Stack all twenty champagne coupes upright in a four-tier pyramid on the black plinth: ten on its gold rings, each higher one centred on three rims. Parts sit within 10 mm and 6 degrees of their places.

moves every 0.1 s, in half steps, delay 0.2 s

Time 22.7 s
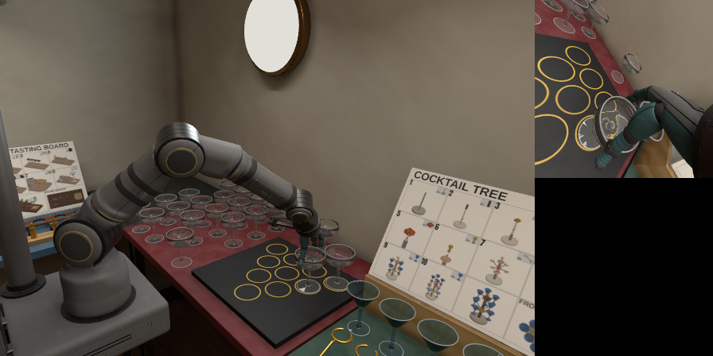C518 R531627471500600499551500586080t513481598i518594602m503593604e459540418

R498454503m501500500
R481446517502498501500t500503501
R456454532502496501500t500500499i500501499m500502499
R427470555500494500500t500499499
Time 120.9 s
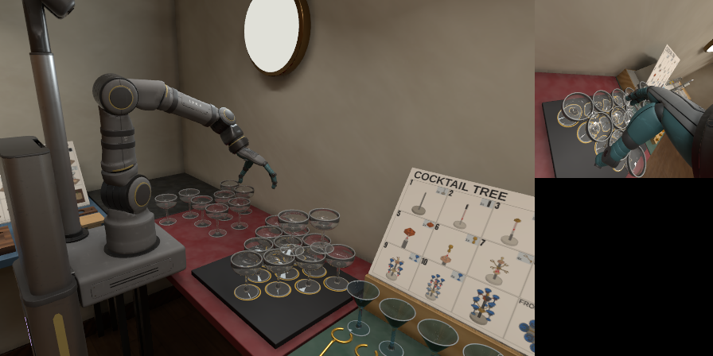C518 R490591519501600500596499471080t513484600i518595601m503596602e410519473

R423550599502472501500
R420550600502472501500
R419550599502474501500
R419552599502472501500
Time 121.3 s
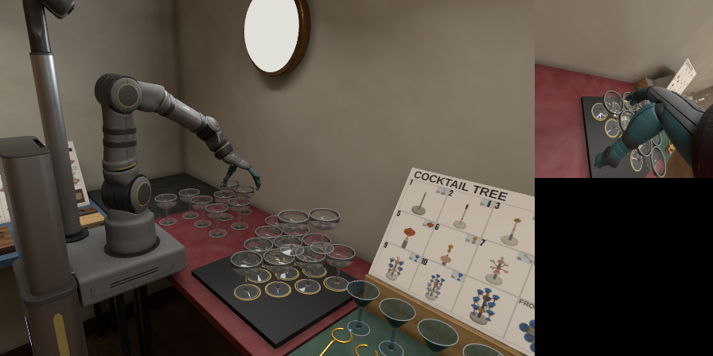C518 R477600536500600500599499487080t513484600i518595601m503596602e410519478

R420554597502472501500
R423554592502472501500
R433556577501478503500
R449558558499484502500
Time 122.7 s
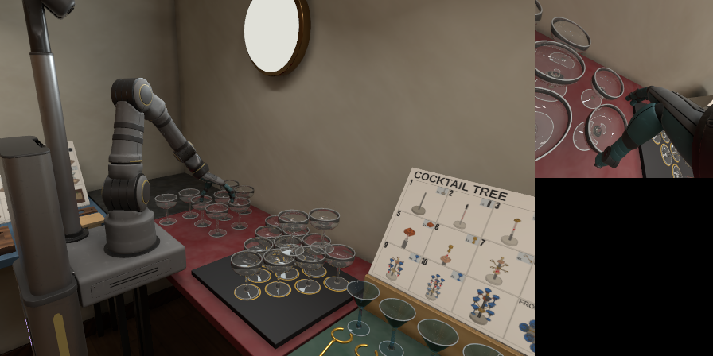C518 R456622560500600500599500511080t513484600i518595601m503596602e410522500

R503498502
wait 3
R501520498
R501542498t500502501i500498501m500498501
R501554498t500503501m500499500
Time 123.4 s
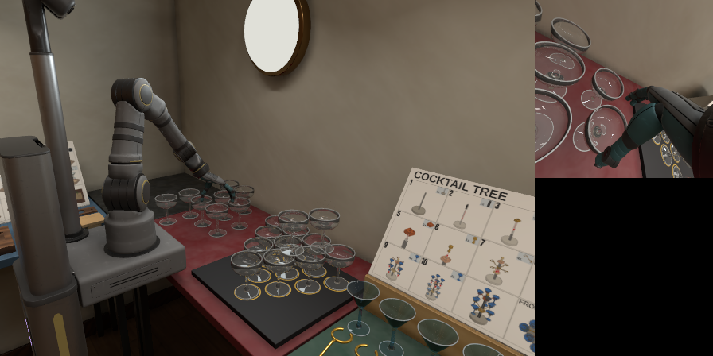C518 R456622561500600500599500511080t513484600i518595601m503596602e410522501

R503548499t500509503i499494502m500496501
R503528499503500499500t500503502i500496502m500496502
Rt500506503i500492503m500491503
R501500498t500507502i500492502m500490502
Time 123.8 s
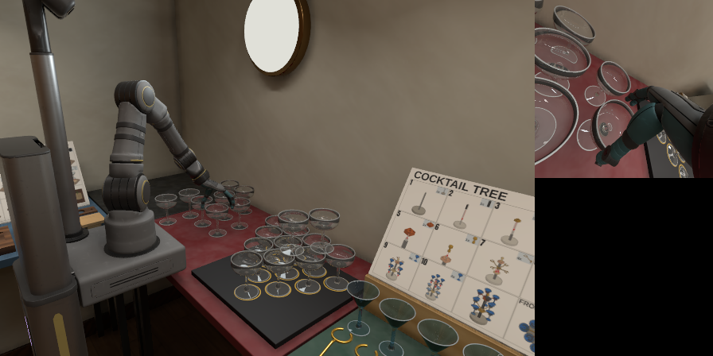C518 R456630561500600499599500511080t513488602i518591603m503593603e410525507

Rt500509502i500491502m500490501
Rt500496499i500495501
Rt500501500i500494501m500498500
Rt500516503i499487502m500495501
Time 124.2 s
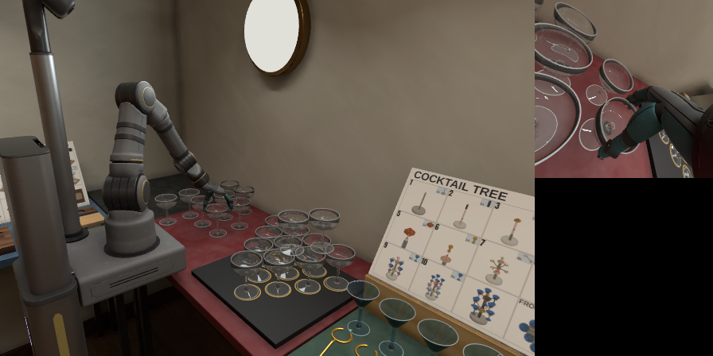C518 R456631561500600500599500511078t513493604i518584605m503584605e409525507

R503498499t501532503i499481502m500492501
R503490499t501531502i499481501
R503478499t501533502i499477499m501487499
R504458498t500533502i499476499m501486499
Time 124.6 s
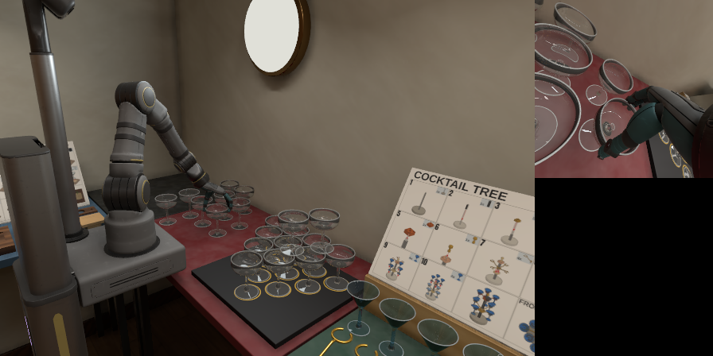C518 R456630561500600501599500511076t513493604i518582605m503583606e409525507

R508440493t500532502
R524426479t500531502i499478500m501487499
R544420463t501530503i499480500m501488499
R568420445t501529503m501489499
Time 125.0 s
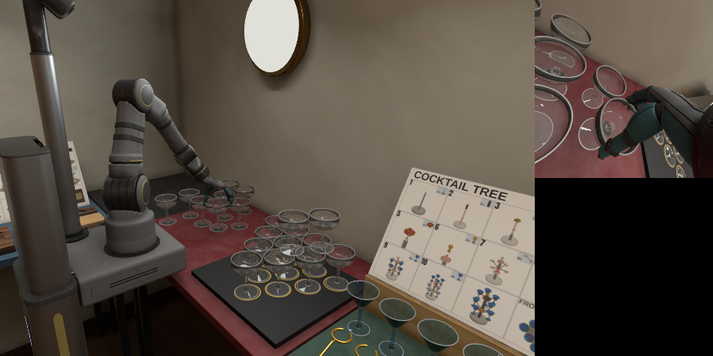C518 R457622560500600501599500511076t513492604i518580605m503582605e410522499

R584424433t501528503i499481500
R591430425
R595434423500498500500t501538502i499477500m500487500
R596438421t501540501i499475499m500486499
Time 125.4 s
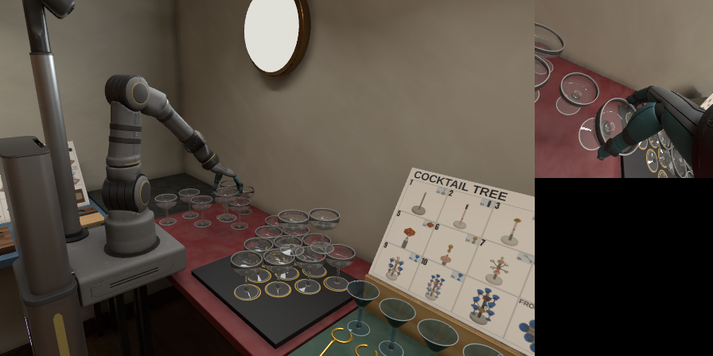C518 R470608549500600501599500511077t513492604i518580605m503582605e411519486

R599440418498498499500
R600448417t501538501
R603456416
R606466415
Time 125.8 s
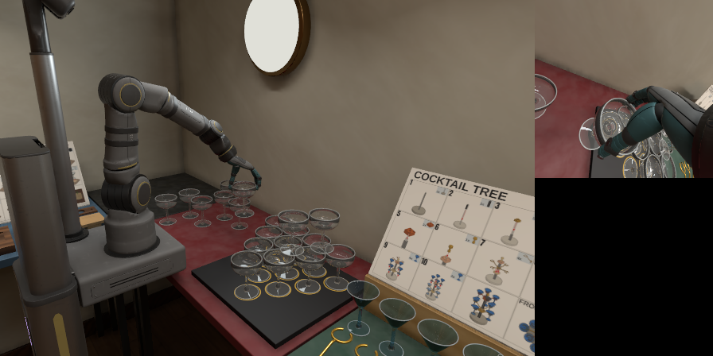C518 R487598535500600501599500512076t513493604i518581605m503582605e411519478

R607474413500498500500
R608480412
R608482412
R607484413
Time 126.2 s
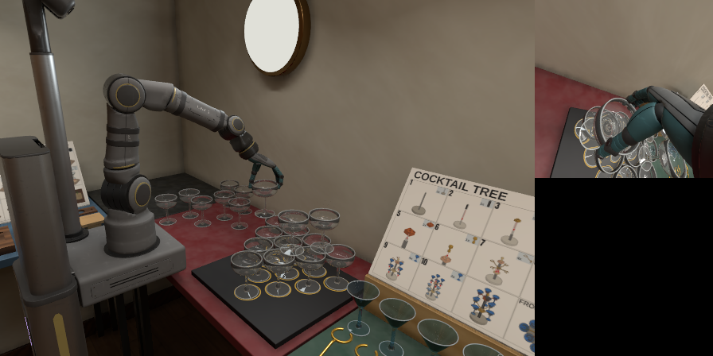C518 R504593521499600501599501513076t513493604i518581605m503582605e414519481

R603486416
R586496425499498497500
R565506438
R538520453
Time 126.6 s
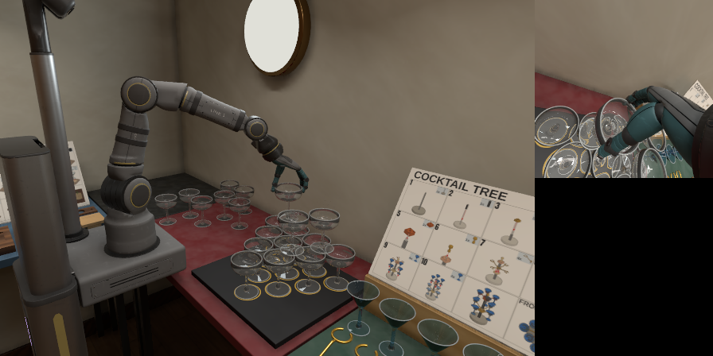C518 R522591506499600500599500513076t513493604i518581605m503582605e422522490

R520528465
R507524479500500500500
hold
hold
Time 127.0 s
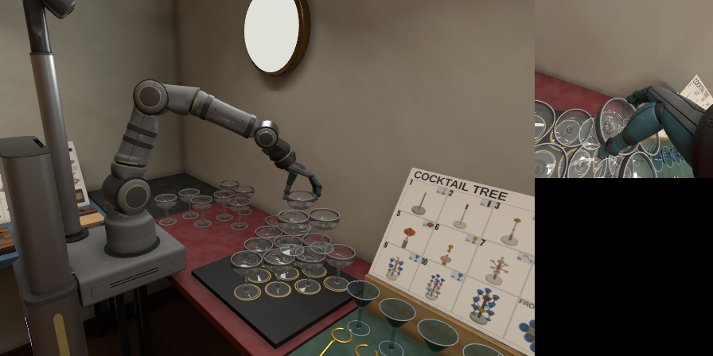C518 R527595499500600500599500513076t513493604i518581605m503582605e427523492

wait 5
Rt500538501i499474499m502485499
hold
hold
R502510497499500502500
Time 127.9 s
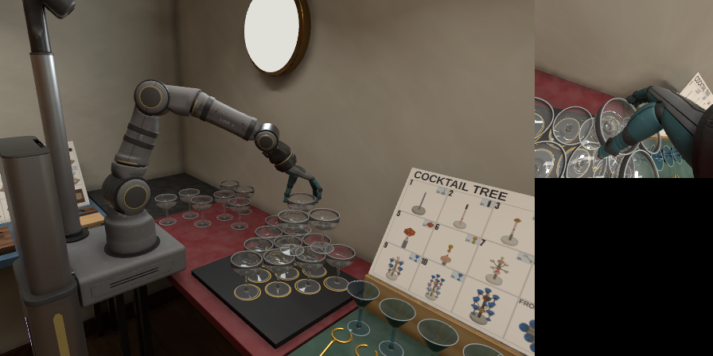C518 R527595499500600500599500513076t513493604i518581605m503582605e427523492

R503520490
R504526489498500503500
R503522490t500528503i499480501m501489500
R500516496t500509502i500493501m500496500
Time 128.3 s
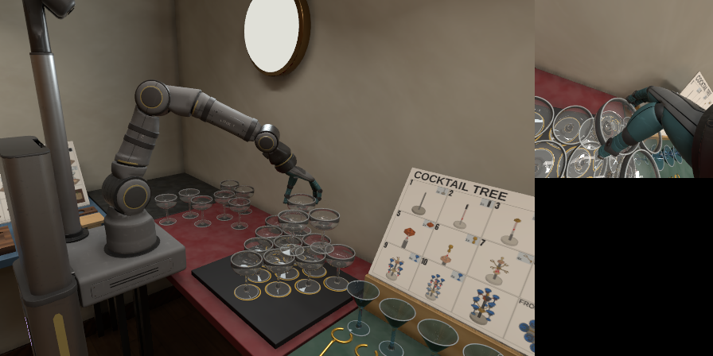C518 R527598498499600500599501513076t513493604i518581605m504582605e429524492

Rt500499500i500501500m500501500
Rt500499499i500501500m500501500
Rt500499499i500502500m500502500
R502500501t500498499i500502500m500502500
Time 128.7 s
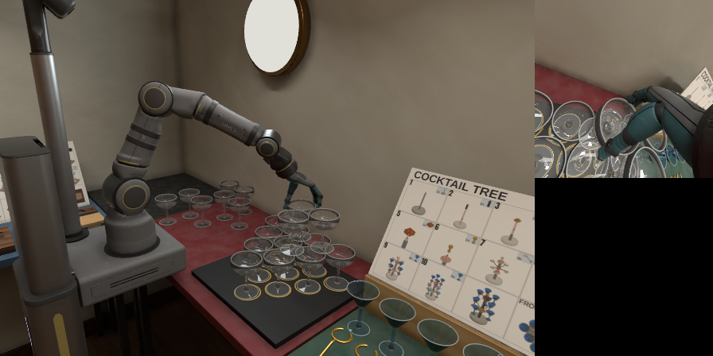C518 R527600497498600499599502513080t513490603i519582605m503583605e430524492

Rt500494497i499506500m500507500
Rt500493496i499510497m500509498
Rt500495497i499508497
Rt500499499i500504498
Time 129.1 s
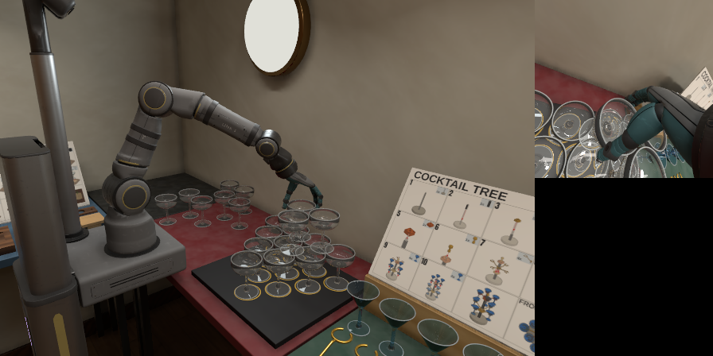C518 R527600497498600499599502513080t513487602i518587605m503588605e430524492

R501496498t501501501
R499472497501500498500t502502502
R498446496502500497500t500502501
R492432507502496497500
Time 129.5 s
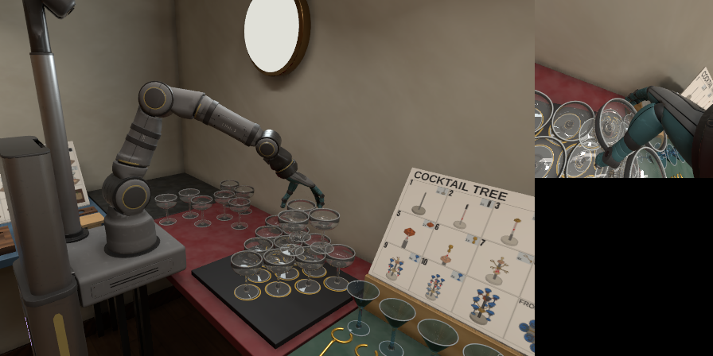C518 R527600497498600499599502513080t513484600i518593602m503593603e429524492

R483436522501492498500t499499499i500503499m500502499
R470454549500486500500t499498499
R454472573500482500500i500502499m500502499
R440496593500476500500
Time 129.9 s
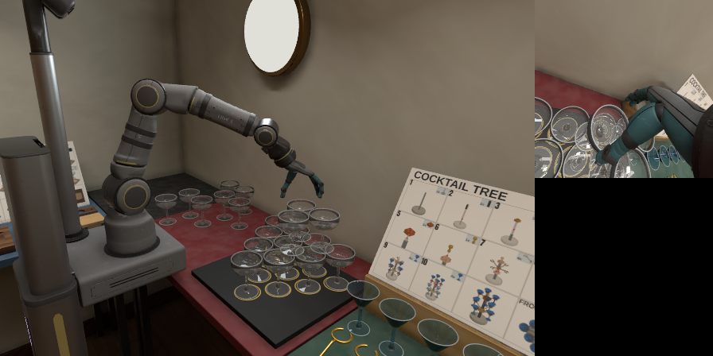C518 R525589499500600500599500516080t513485601i518594602m503594603e424522489

R434512603500474500500
R433526607499472502500
R433536607499472502500
R433542607500470500500
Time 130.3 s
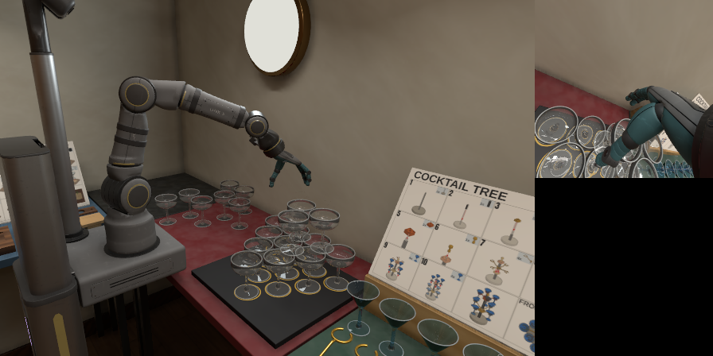C518 R517588512501600500596499528080t513484600i518595601m503595602e419520486

R434546605502470501500
R434546605502470501500
R433548602502472501500
R432548604500472500500
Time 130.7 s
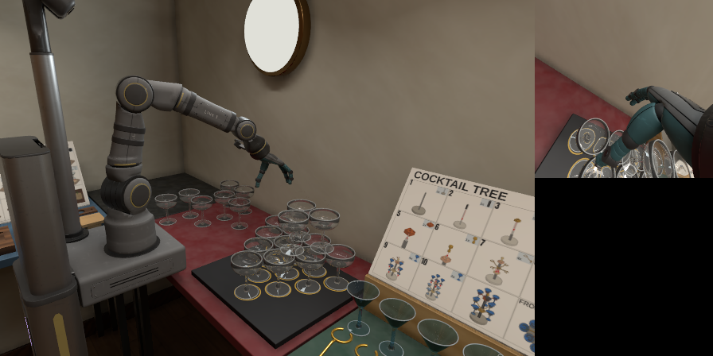C518 R505595531500600500590500544080t513484600i518595601m503595602e416520486

R433548602500472500500
R434548603500470500500
R434548603502470501500e504512550
R434546603502470501500
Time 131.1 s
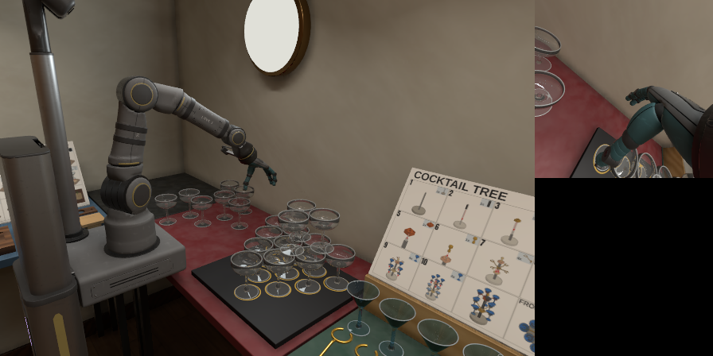C518 R492604551500600500580500560080t513484600i518595601m503595602e417521493

R433546602502472501500
R440546590500478500500
R449546577500484500500
R467548550
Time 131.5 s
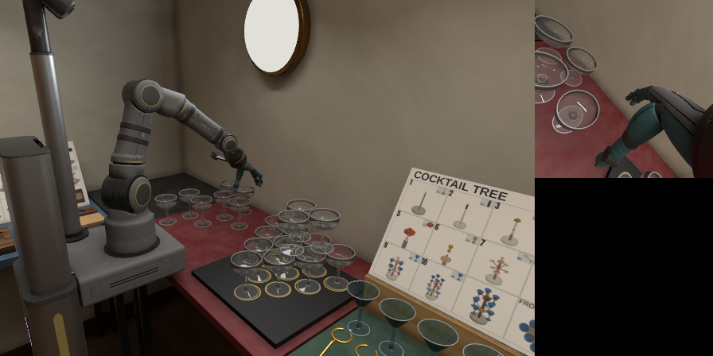C518 R481613568500600500568500573080t513484600i518595601m503595602e418524502

R485546526
R496532507
R500516500502500501500
hold
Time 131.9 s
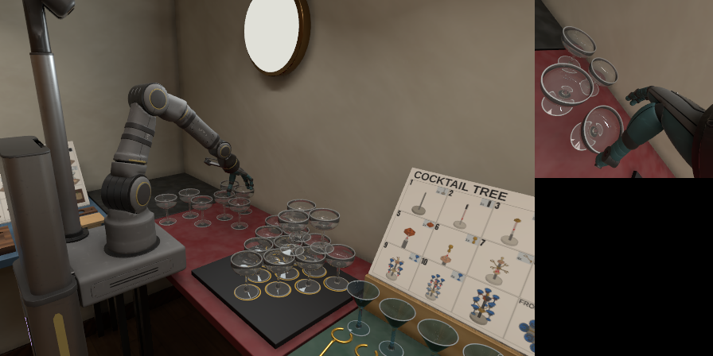C518 R475620577500600499565500576080t513484600i518595601m503595602e419526508

hold
hold
hold
hold
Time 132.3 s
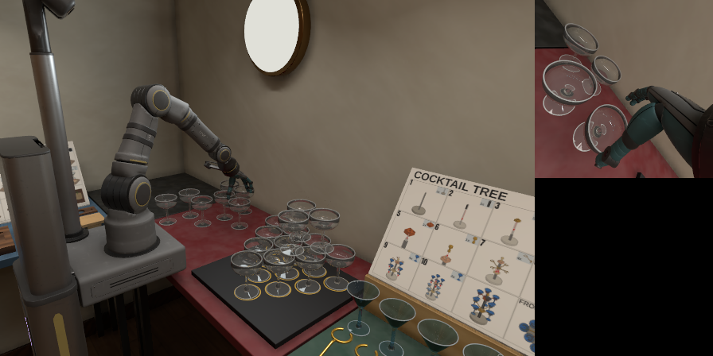C518 R475622577500600500565500576080t513484600i518595601m503595602e420527508

R503498499
R504498498
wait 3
R501522498
R501542498t500502501i500498501m500498501
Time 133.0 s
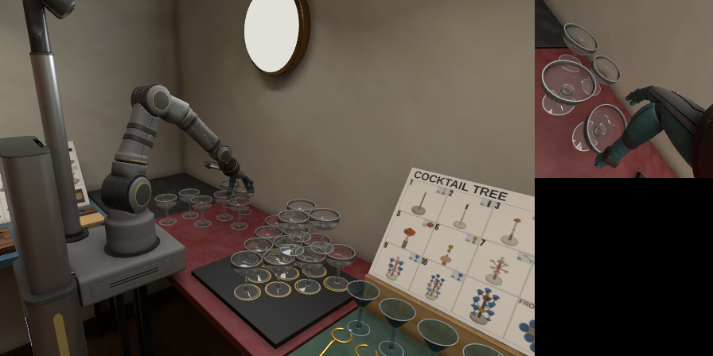C518 R475622577500600500565500576080t513484600i518595601m503595602e420527508

R501554498t500504501i500497501m500498500
R503546499t500502501m500498501
R503528499t500506503i500493503m500493502
R501510498t500509504i500491504m500489503
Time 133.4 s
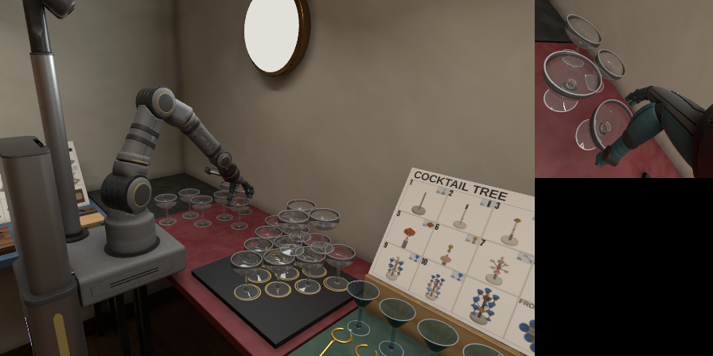C518 R475629577500600500565500576080t513487601i518592602m503594603e423529511

R501500498t500510503i500491503m500489502
Rt500499500i500492501
Ri500497501m500499500
Rt500512502i499491502m500496500
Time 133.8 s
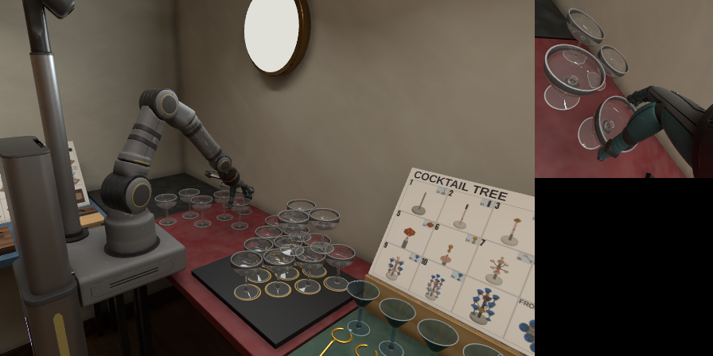C518 R475631576500600500565500576080t513491603i518585605m503584605e424530511

Rt501529504i499485503m500492501
Rt501539502i499477502m500488500
Ri499477502m500488500
R502496501t501538501i499473500m501484499
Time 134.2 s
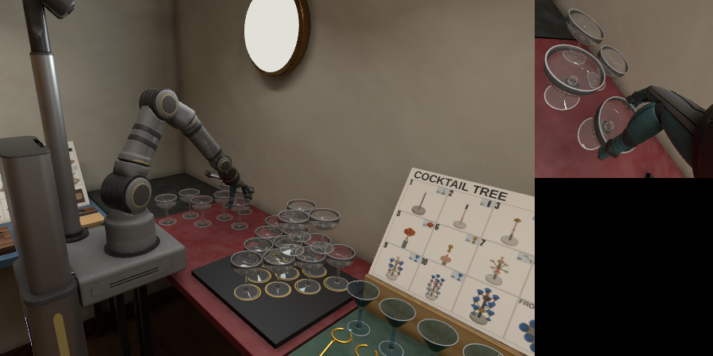C518 R475630576500600500565500576077t513493604i518584605m503583605e424530511

R502490501
R503480499
R502464497i499477500
R502450492t501537502i499479500m500486499
R509442473
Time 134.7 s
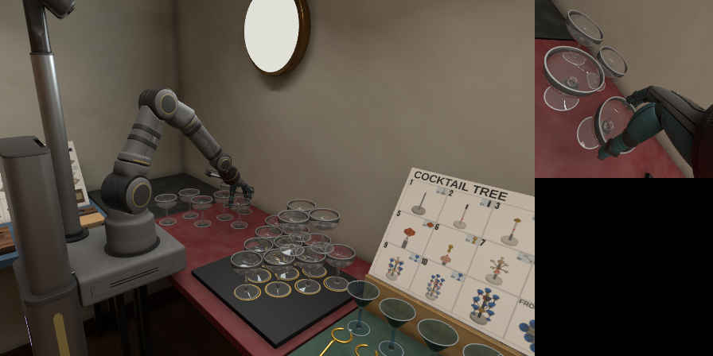C518 R475629577500600500565500576076t512492604i518581605m503582605e423529510

R515440449500498500500t501535502i499480500
R525438420500496500500t501534502i499480501m501487499
R530434402500494500500t501533502i499480501
R534432391500492500500
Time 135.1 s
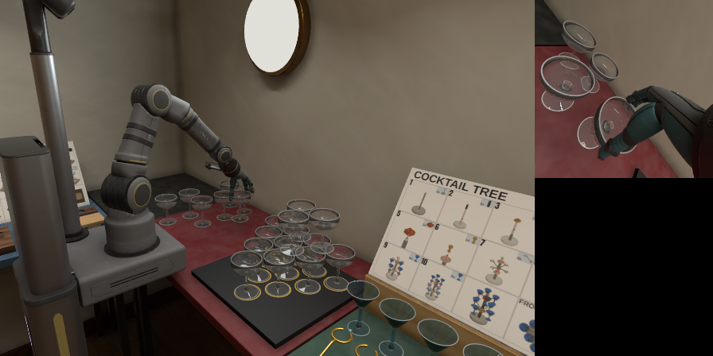C518 R477619571500600500564500577077t512492604i518582605m503582605e420524501

R535432386500492500500
R536434385500492500500t502537501i499477500m500485499
R536436385500492500500t501535502i499478501
R537440383499492502500t501534502m500486499
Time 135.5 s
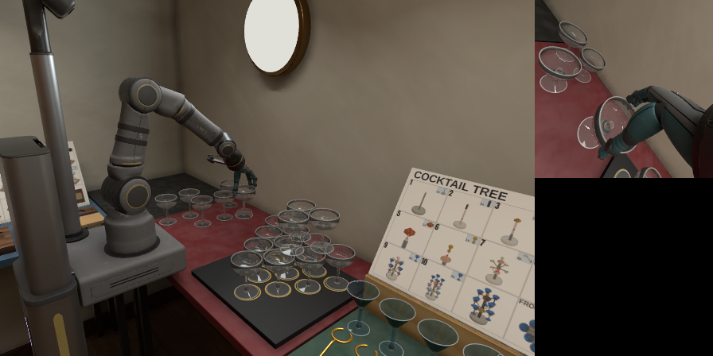C518 R482609555500600501561499579077t512492604i518582605m504582605e417521490

R538444381499492502500t501533502i499479501
R540452378497492501500
R539460375498492499500
R540470373498492499500
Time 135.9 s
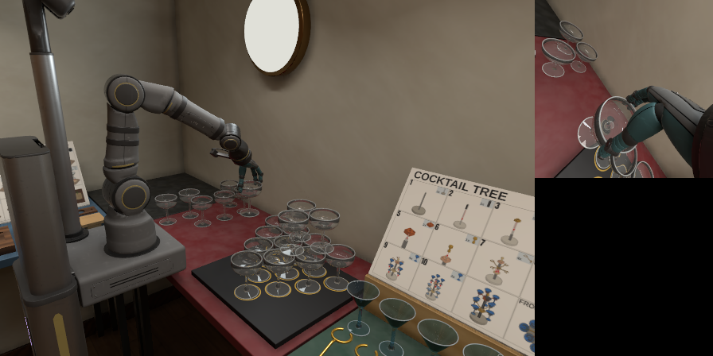C518 R487599535500600501558499582077t513492604i518582605m503582605e411519480

R541476371500492500500
R542482374499492502500t501532502i499480501
R540486380499494502500
R537494402
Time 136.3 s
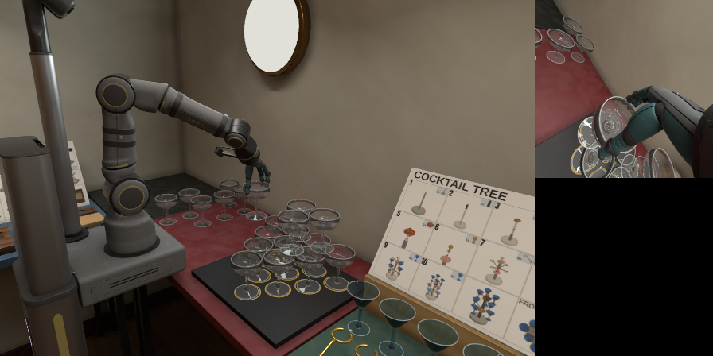C518 R495592511500600501553499585077t513492604i518582605m503582605e411519477

R533504426500498500500
R530518455
R527528476
R519524490t501531502m501487499
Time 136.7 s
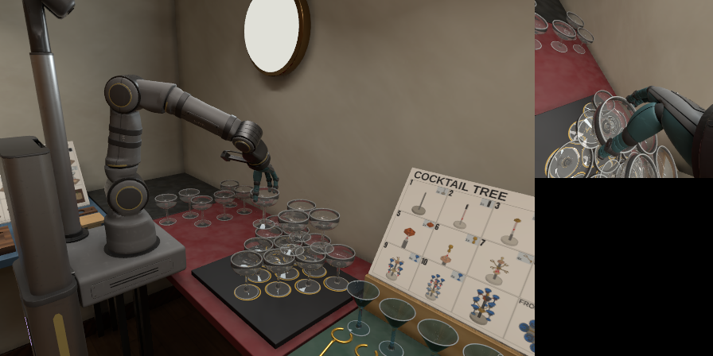C518 R501592495500600501551499586077t513492604i518582605m503582605e418520479

hold
R503502499498500499500
hold
hold
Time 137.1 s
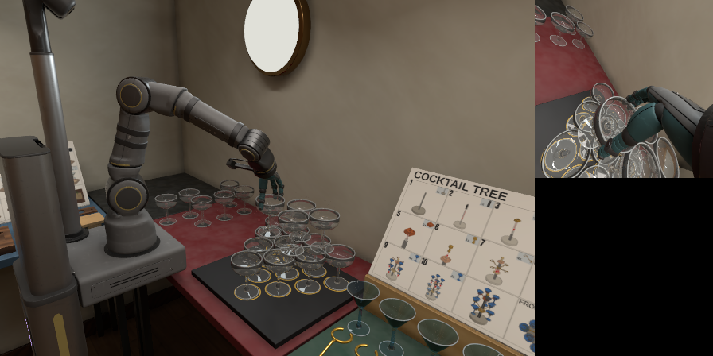C518 R504595493500600501551500586077t513493604i518582605m503582605e421520481

R507510499498500499500
R511520497497500498500
R514526496
R511524497t501523503i498485501m500490500
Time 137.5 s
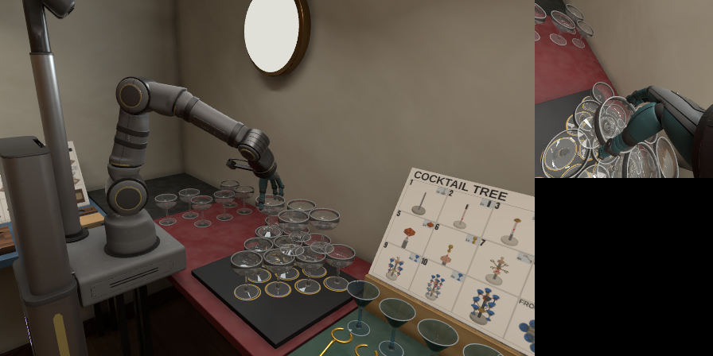C518 R504596492500600500551500586077t513493604i519582605m503582605e422521481

R505516498t500507502i499495501m500497500
Rt500499500i500501500m500501500
Ri501501500
Rt500501500i501502500m500502500
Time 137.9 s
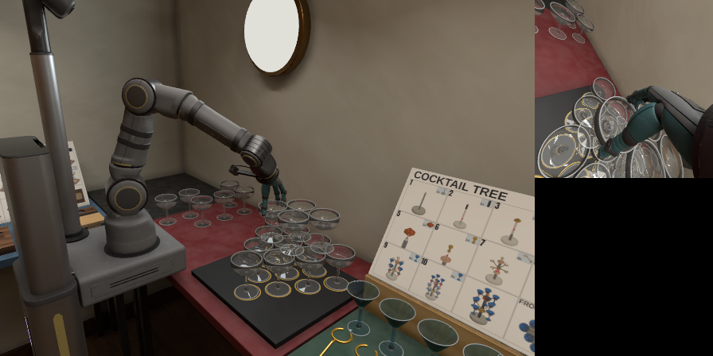C518 R506600492501600499551501586079t513490604i518583605m503582605e424521482

R502500501t500499500i500502500m500502500
Rt500496498i500506499m500507500
Rt500491496i499509497m500509498
Rt500495497i499507497
Rt500499499i499503498
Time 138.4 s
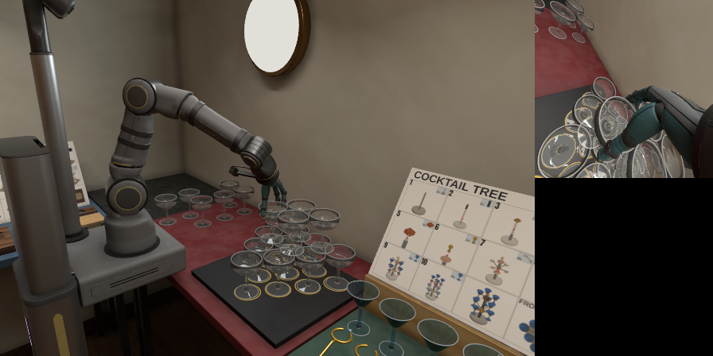C518 R506600492501600499551501586080t513489603i519587604m503586605e424521482

hold
Rt500502501i500499500
R500500500
R499500502
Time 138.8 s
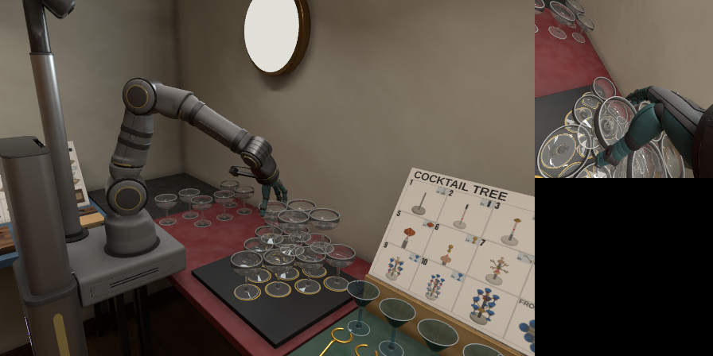C518 R506600492501600499551501586080t513485601i518593602m503594603e424521482

hold
hold
hold
R503474499502500501500
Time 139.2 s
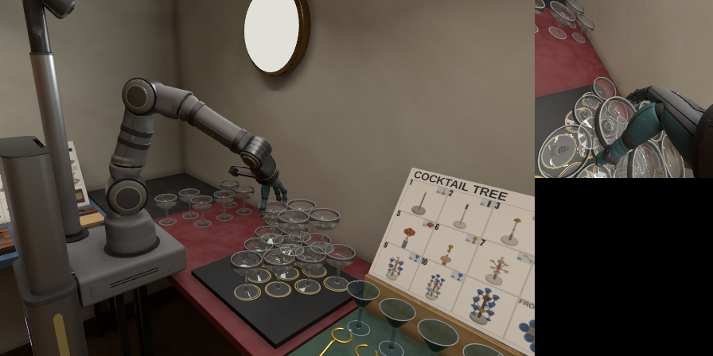C518 R505600492501600499551501586080t513485601i518592602m503594603e424521482

R503448502503500502500
R497436514
R484444532502498501500t500498499i500503499m500502499
R467464562502496501500
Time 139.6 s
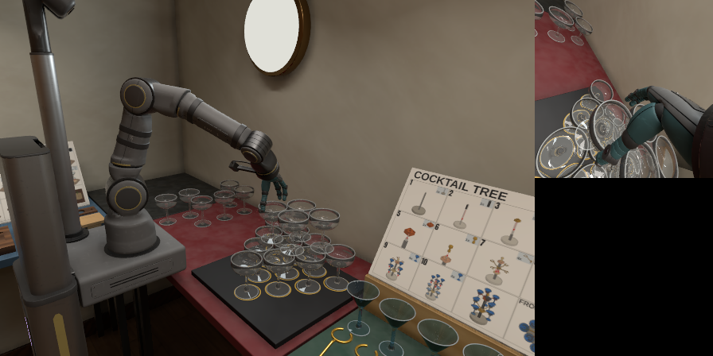C518 R506595492501600500551500586080t513485601i518592602m503594603e423521482

R453482586500494500500
R442500603499492502500
R436514609499492502500
R433524609502492501500
